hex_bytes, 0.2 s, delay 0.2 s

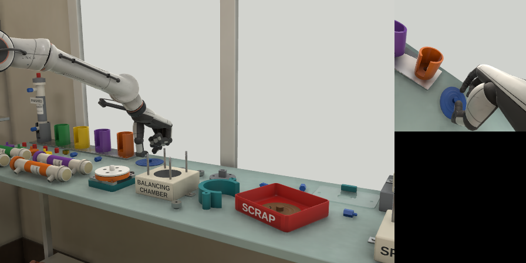R -168 350 1366, 3 100 5, 54 -5 84, 14, tips 24 41 155, 25 92 157, 9 61 105, -14 57 93, -30 56 85. Camera 375, 0 19 98, 100 1 0

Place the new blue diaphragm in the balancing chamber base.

8007FE837800800800E57800800800800800800800800800800800800800800800
